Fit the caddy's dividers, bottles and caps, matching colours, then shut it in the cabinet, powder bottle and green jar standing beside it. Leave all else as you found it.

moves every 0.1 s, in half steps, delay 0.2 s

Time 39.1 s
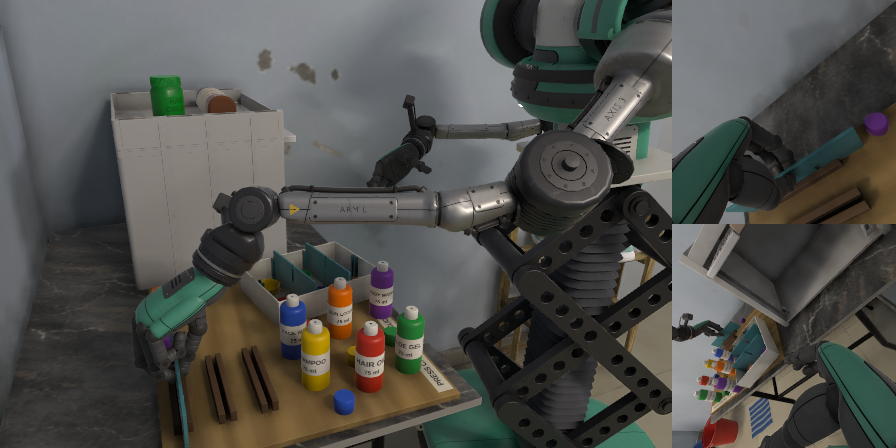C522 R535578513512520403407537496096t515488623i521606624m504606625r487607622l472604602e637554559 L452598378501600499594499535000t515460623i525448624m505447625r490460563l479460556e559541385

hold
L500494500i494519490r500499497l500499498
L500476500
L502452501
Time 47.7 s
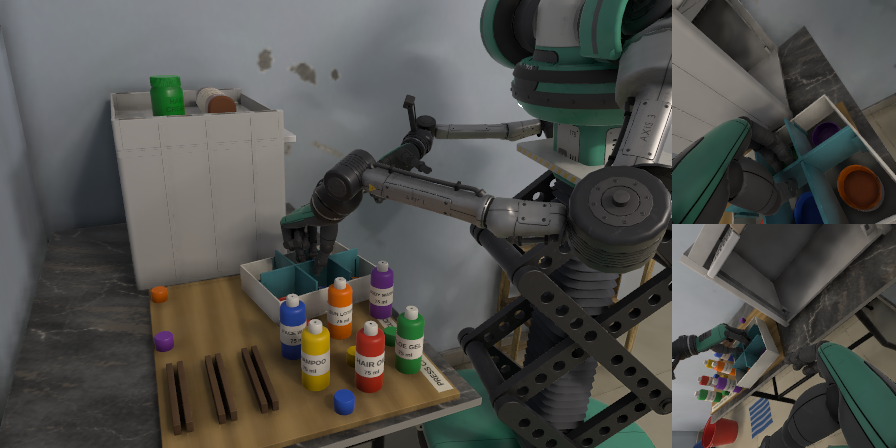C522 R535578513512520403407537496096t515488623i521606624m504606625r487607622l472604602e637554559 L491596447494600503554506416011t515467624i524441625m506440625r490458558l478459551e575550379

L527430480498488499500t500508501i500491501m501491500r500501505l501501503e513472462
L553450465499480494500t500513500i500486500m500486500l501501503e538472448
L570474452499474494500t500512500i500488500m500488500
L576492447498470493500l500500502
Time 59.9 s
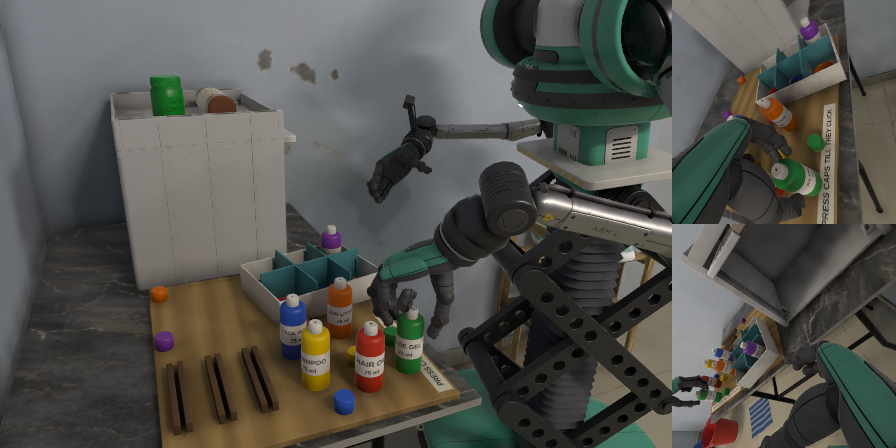C522 R535578513512520403407537496096t515488623i521606624m504606625r487607622l472604602e637554559 L525592394501600500581499441045t515483624i524423625m506423625r490460566l479461559e624556381

Lt500491500i500508500m500508500
Li500509500m500509500
Li500502499m500502499
Lt501488498i499505499m500505498r500500497l500500498
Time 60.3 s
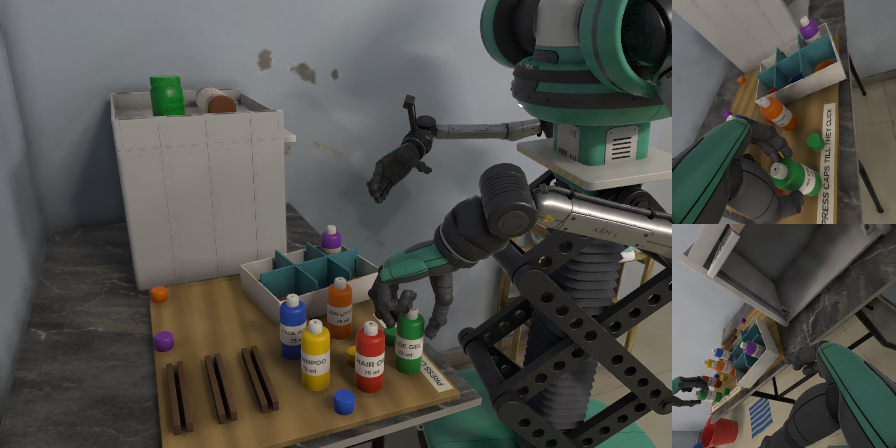C522 R535578513512520403407537496096t515488623i521606624m504606625r487607622l472604602e637554559 L525592394501600500581499441035t515478624i524428625m506428625r490460566l479461559e624556381

Lt501480495i499508498m500508497l501500497
Li499509498m500509497r500500497
Lt501481495i499511498m500511497r500500497l501499498
Lr500500497l501500498
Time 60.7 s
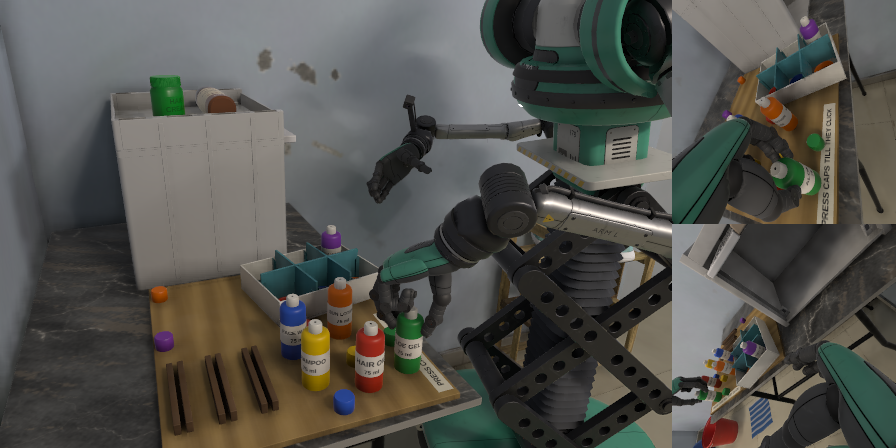C522 R535578513512520403407537496096t515488623i521606624m504606625r487607622l472604602e637554559 L525592394501600500581499441029t515473624i524430625m506430625r490460563l479461557e624556381

Lr500500497l500500498
Lt502480494r500500497l500500498
L500496500
L500476500r500499498l500499498
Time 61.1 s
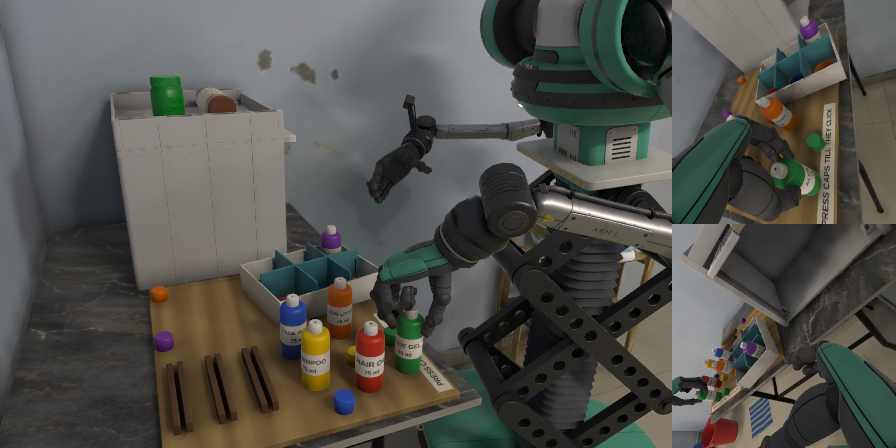C522 R535578513512520403407537496096t515488623i521606624m504606625r487607622l472604602e637554559 L525592394501600500581499441028t515474624i524431625m506431625r490460560l479460554e624556381

L500452500
L500426500e483494485
L498410506r499499499l500499499e473492480
L486408522e456490475
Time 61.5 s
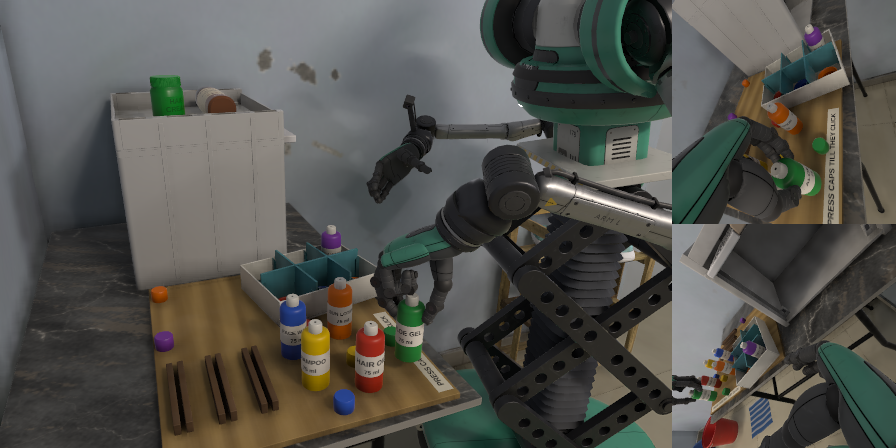C522 R535578513512520403407537496096t515488623i521606624m504606625r487607622l472604602e637554559 L525585394501600500581499441028t515474624i524431625m506431625r491459557l479459552e624555379

L474422543e442490474
L460452565r500498499e430496483
L451482580e424504499
L445496588
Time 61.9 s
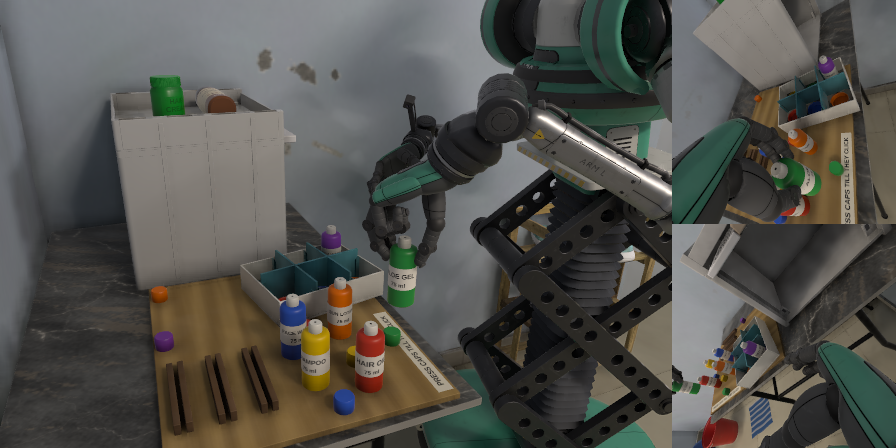C522 R535578513512520403407537496096t515488623i521606624m504606625r487607622l472604602e637554559 L521568400501600499581499441028t515474624i524431625m506431625r490458557l478458551e615553375

L442498589
L442500589
L444500590
L442500592
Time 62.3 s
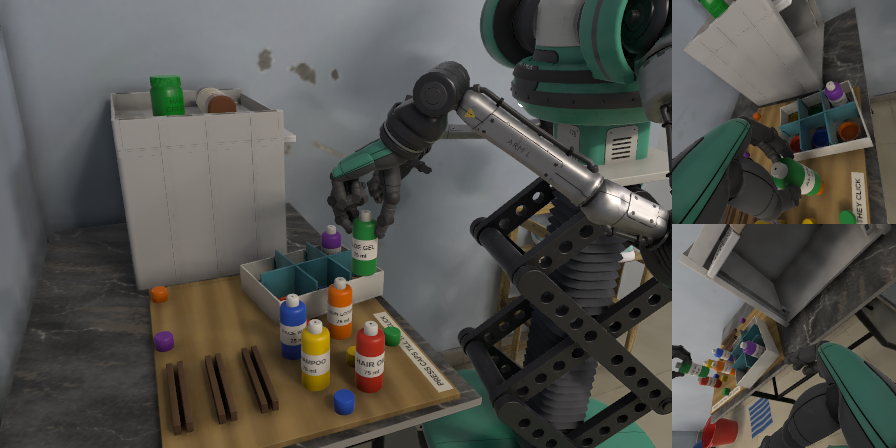C522 R535578513512520403407537496096t515488623i521606624m504606625r487607622l472604602e637554559 L509567418501600499581498441028t515474624i524431625m506431625r490457556l478458551e599555375

L442500592
L444500590e427508565
L444500590
L446508587502500501500
